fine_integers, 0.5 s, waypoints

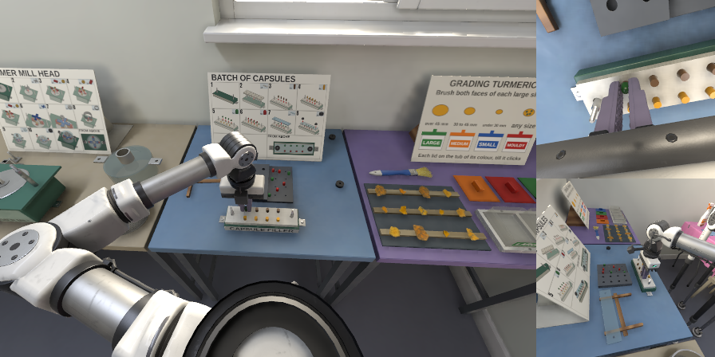R 609 86 53, 0 0 -100, 0 -100 0, 9. Base. Camera 247 4 607, 65 3 -76, 5 -100 0
60887,8631,5316,31388,-15,5,895,0,0,0

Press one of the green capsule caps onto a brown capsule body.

60906,8619,4391,31405,-19,2,612,0,0,0
